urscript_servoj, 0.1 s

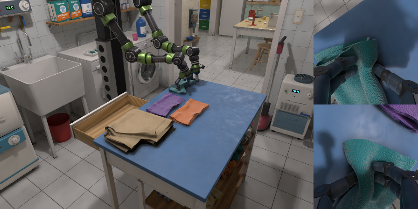R joints -14 27 70 10 -68 160, 635 -71 879, -16 -10 -98, -82 -54 19, 13, tips 0 -11 138, 12 18 143, -12 19 143. L joints -12 29 66 9 -69 159, 644 91 879, -18 12 -98, 83 -51 -22, 27, tips 0 20 143, 12 -24 146, -12 -24 146. Torso joints 690. Base. Camera 1364 -1400 1638, -51 70 -51, 82 57 -3
servoj([-0.2498, 0.4645, 1.2142, 0.1708, -1.1938, 2.7875]) # right
rq_move(229) # right
set_thumb([0.000, -0.011, 0.138]) # right
set_index([0.012, 0.018, 0.143]) # right
set_middle([-0.012, 0.019, 0.143]) # right
servoj([-0.2172, 0.4995, 1.1604, 0.1582, -1.2054, 2.7797]) # left
rq_move(200) # left
set_thumb([0.000, 0.020, 0.143]) # left
set_index([0.012, -0.024, 0.146]) # left
set_middle([-0.012, -0.024, 0.146]) # left
set_torso([0.690])
set_base([0.000, 0.000, 0.0000])

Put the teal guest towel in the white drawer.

servoj([-0.2506, 0.4750, 1.1953, 0.1598, -1.2155, 2.7912]) # right
rq_move(255) # right
set_thumb([0.000, 0.000, 0.135]) # right
set_index([0.012, 0.005, 0.140]) # right
set_middle([-0.012, 0.004, 0.140]) # right
servoj([-0.2191, 0.5076, 1.1416, 0.1449, -1.2249, 2.7839]) # left
rq_move(255) # left
set_thumb([0.000, -0.005, 0.132]) # left
set_index([0.012, -0.002, 0.138]) # left
set_middle([-0.012, -0.002, 0.139]) # left
set_base([0.000, 0.000, 0.0002])
